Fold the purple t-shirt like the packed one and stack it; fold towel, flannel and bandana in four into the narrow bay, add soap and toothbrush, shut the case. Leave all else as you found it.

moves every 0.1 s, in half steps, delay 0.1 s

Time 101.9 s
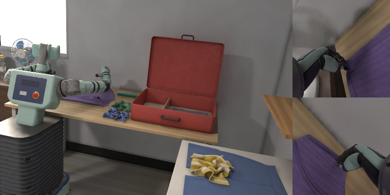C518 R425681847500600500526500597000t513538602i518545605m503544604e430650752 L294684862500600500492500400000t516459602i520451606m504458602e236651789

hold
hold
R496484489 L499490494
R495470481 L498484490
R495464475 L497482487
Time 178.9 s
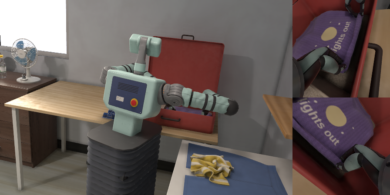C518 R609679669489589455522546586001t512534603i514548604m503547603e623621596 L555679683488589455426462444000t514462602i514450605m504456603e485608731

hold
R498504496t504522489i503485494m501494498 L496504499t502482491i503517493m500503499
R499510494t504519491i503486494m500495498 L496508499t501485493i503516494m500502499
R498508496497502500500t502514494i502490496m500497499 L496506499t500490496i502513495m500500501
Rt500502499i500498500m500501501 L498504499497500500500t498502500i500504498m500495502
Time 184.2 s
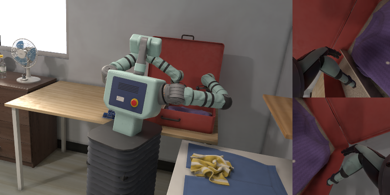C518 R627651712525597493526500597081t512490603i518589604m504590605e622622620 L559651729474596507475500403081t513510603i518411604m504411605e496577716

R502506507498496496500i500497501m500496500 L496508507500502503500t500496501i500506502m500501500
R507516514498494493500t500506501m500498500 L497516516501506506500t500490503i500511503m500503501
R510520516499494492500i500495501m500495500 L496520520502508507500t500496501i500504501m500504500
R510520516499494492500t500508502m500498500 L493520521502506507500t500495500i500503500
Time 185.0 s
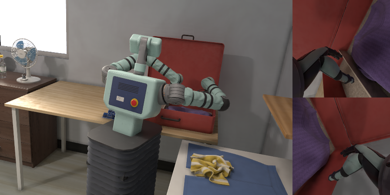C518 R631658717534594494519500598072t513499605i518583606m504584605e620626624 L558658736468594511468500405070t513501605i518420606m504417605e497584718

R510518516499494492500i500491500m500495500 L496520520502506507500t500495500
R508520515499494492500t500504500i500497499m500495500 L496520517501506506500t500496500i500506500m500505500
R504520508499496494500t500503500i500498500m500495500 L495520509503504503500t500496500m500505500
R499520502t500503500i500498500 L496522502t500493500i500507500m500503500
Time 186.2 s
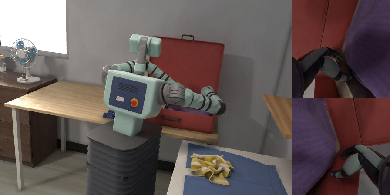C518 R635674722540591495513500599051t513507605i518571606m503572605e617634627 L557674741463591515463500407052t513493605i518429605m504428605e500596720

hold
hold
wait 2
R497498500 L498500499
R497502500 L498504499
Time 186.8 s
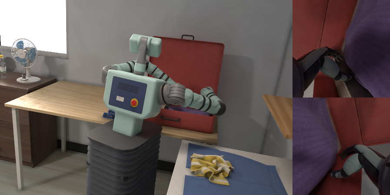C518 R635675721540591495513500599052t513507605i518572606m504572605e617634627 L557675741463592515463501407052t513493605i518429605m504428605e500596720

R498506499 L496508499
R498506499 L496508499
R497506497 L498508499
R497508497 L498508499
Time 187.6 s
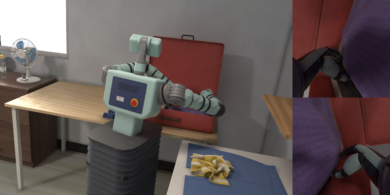C518 R635679722540591495513500599052t513507605i518572606m504572605e616636627 L557680741462591515463500407052t513493605i518429605m504428605e501599720

R498506499 L497508497
R496506499 L497508497
R496506499 L497508500
R497506500 L497508500
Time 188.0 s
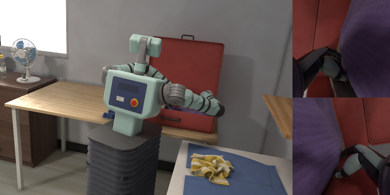C518 R635681722540591495513500599052t513507605i518572606m504572605e616637627 L557682741462591515463500407053t513493605i518429605m504428605e501601719

R497504500 L501504498
R493500499 L505500497
R490498500 L507498495
R489496501 L508496496
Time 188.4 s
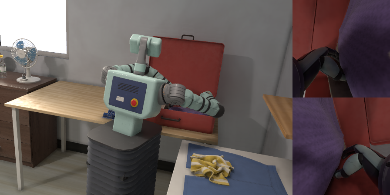C518 R634683722540591495513500599052t513507605i517572606m504572605e615638627 L558683740462591515463500407053t513493605i518429605m504428605e502603719

R489496501 L508496496
R487496503i501500499 L507496495i500499500
R487494503500500500500 L508496496
R486494501 L509496495
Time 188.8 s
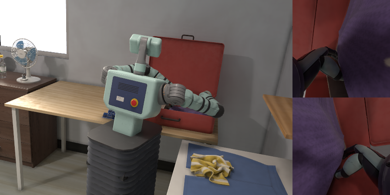C518 R633683722541591494514500599052t513507605i516571605m504572605e615639628 L560683740462591515464500407052t512493605i516429605m504428605e503604717

R486496501i503501500 L511496493i503498501
R487496503 L512494495
R486496504i504501501 L514494493i503498500
R500502500i505501501 L496502499i504497500
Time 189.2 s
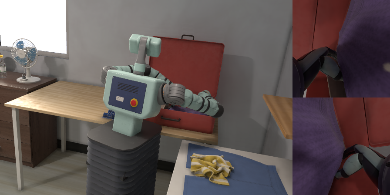C518 R631681722541591495514500599052t513507605i516572605m504572605e615639628 L562682740462591515464500407053t512493605i514429606m504428605e505605716

L492504501
Li506499500
Li505500500
Li505500500
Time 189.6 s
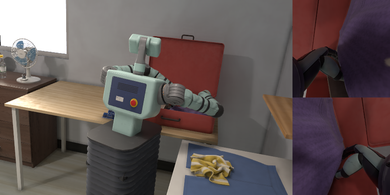C518 R632681722541591496513499599053t513507605i518572605m504572605e615639628 L561683740462591515464500407053t512493605i517427605m504428605e504605716

Li505500500
R498506499 L504502495
R496504499 L507498495497504500500
R494500501496500502500 L508494494
R492496501 L509490492
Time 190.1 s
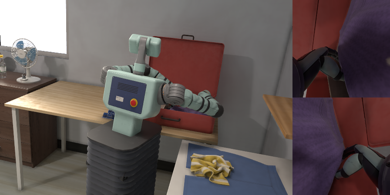C518 R631681722541591495514499599053t513507605i517572605m504572605e615639628 L561682740462591515463500407053t512494605i517428605m504428605e504605717

R492496501 L511488493
R492496501497498500500i502502500 L511490493
R489496501 L508494494
R486496501 L507494495i501500501
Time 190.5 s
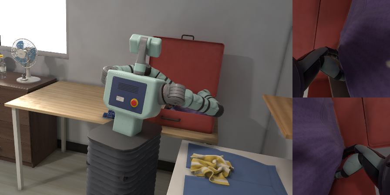C518 R630681723540591494513501599053t513507605i519572605m504572605e615638629 L564681739462591515463500407053t512494605i521428605m504428605e505604716

R486494501i501501500 L505492497i500500501
R487494503 L505492497i499500501
R489496501i500500501 L508494496i498500500
R489498501i499500501 L508496496t500497500i497500500m500501500
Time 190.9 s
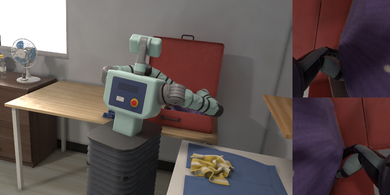C518 R628680723540591494513501599053t513507605i520573605m504572605e615638629 L566680738462591515462499407053t512494605i521428606m504428605e506604714

R489498501i499499500 L508496496t501491500i497504500m500503500
R487496500t500502500i499500500m500499500 L507496495t501486499i498507499m500505499
R487496500t501508500i499496500m500497500 L507496495i499507499m500505499
R489496501t501514499i499492500m500495500 L508496496t500493499i500505499m500505500
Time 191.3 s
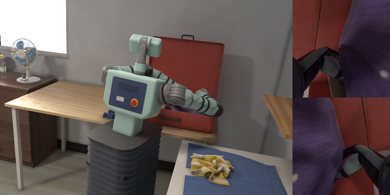C518 R626680724540591494513501599052t512507605i518573606m504572605e614639630 L569679738462591515462499407040t513484604i518433606m504431605e508606713

R489496501t501513498i500492499m500495499 L508496496i500504499m500505500
R490496502t500506499m500495499 L505498497t500501500i500502500
Rt500503500i500496500m500495500 Lm500503500
Rt500499500i500498500
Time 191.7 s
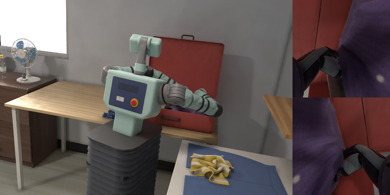C518 R625680724540591494513501599033t513519604i518565605m504566604e614639631 L571680737462591515462499407032t513481604i517437605m504437605e509607711

Rm500497500
Rm500497500 Lt500501500
hold
R500496497t500499501m500499500 L493494499
R507492495 L486492501
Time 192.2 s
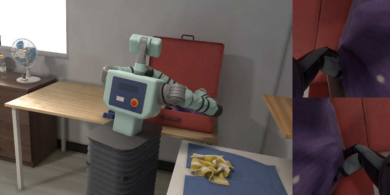C518 R625680724540591494513501599032t513518604i518564605m504561605e614639631 L570679737462591515462499407033t513482604i517437605m504438605e509607711

R512488495 L479490503
R514488493 L476490504
R514488493503500500500 L476490504
R514488496t500498500m500503500 L478490505500498500500i500499500
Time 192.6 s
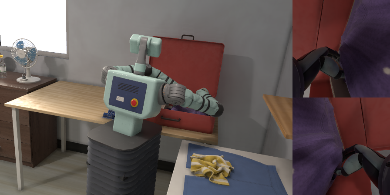C518 R628679723540591494513501599032t513517605i518563605m504561605e615638630 L567678738462591515462499407033t513483604i517437605m504438605e507604714

R514488496t500492500i500506500m500508500 L478490505t500506500i500496500m500494500
R514488493t500490500i500509500m500511500 L478490505t500511500i500491500m500490500
R511484493 L480484502
R501474493t500495500i500504500 L486474499i500495500
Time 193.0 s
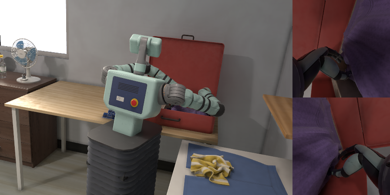C518 R631677722540591495513500599047t513510605i518570605m504570605e616637628 L562676739462591515463500407046t513489604i518431605m504431605e504601717

R496466492 L491468495501500498500
R494464492 L491466495
R494464492 L492466494
R494464492 L492464494
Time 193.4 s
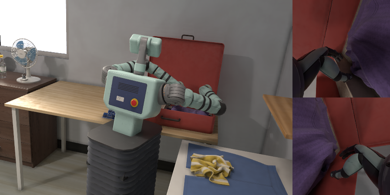C518 R631670721540591495513500599053t512507605i518572605m504572605e617634627 L561670739463592516463501407053t513493604i518428605m504428605e501596718

R493462489500504503500 L492462491498496499500
R490452481501508508500 L491452482498492493500
R486446476503510513500 L491446477496490489500
R486442473503510513500 L492444472495490488500
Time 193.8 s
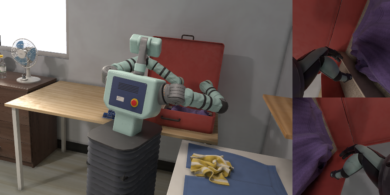C518 R630661718536593494517500599053t512507605i518572605m504572605e619630625 L560661736466593513466501406053t513493604i518428605m504428605e499589718

R486442473503510513500 L493444474495490488500
R486444476501510514500 L493444474495490488500
R490456481501508511500 L494454479496492489500
R493474489 L495476491
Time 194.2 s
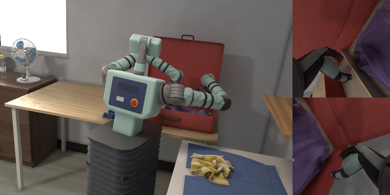C518 R627650712526596494524500597053t512507605i518572605m504572605e621624621 L559650730475596508473500404053t513493604i518428605m504428605e495579718

hold
L497498500499498502500
hold
hold
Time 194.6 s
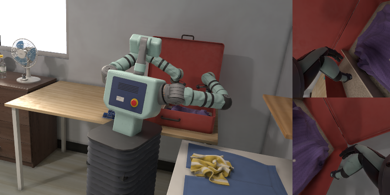C518 R626648712525597494525500597053t512507605i518572605m504572605e622622620 L559648729475597506475500403053t513493604i518428605m504428605e495577717

R490498484499488504500t500502500i500499500m500499500 L497500482497514497500t500499500i500501500m500501500
R484500469495474509500t500507500i500496500m500498500 L495502465494526492500t500498500m500500501
R484500463497470510500t500502500i500498500m500499500 L495502459492530491500i500502500m500501500
R482502462497470510500t501508499i500495500m500497500 L495502459491532492500i500502500m500502500
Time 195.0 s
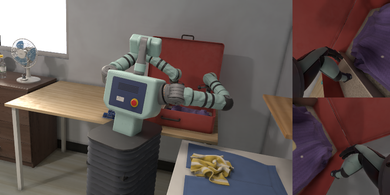C518 R624649707522597495513502599048t513510605i518570605m504571605e622622617 L559649724479598506463498407051t513492604i518429605m504428605e492577719

R484502463495470512500t500498500i501500500m500498500 L496502461489530494500
R482502465495468512500t500499500i500499500 L495502462489530494500t500498500i500502500m500502500
R482502465495468512500i500501500 L495504462491530492500t500495500i500503500m500501500
R482502465495470512500i499500500 L496502461491530492500t500498500i500502500m500502500
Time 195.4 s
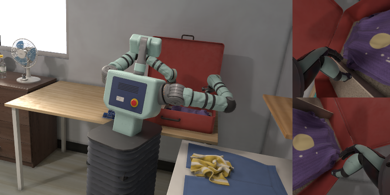C518 R621650699515599497489505599046t513511605i518568605m504569605e623622608 L559650716486599504441495419048t513491604i517431605m504431605e487578724

R484502463495470512500m500499500 L496502461491530492500t500495500i500503500
R484502463494470511500t500501500i500499500m500498500 L495504462491530492500t500500501i500501500
R484502466494470511500t500504500i500497500m500499500 L495504462491530492500
R484502466495468512500t500502500i500498500m500498500 L495504462489530494500t500500501m500502500
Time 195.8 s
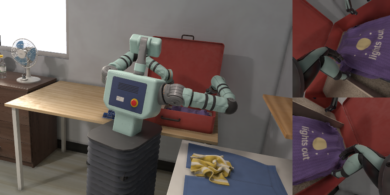C518 R617651692508600495466507594045t513511605i517568605m504568605e624622602 L558651707492600500424494435043t513488604i517433605m504432605e483582728

R482502465495468512500t500504500i500497500 L496504461489530494500t500499500
R484504463494470511500t501510499i500494500m500496500 L496502461491532492500i500501500
R484502463494470511500t500501500i500499500m499500500 L495502462491532492500t500496499i500503500
R484504466495470512500t500498500m500499500 L495506462491530492500t500499500i500501500
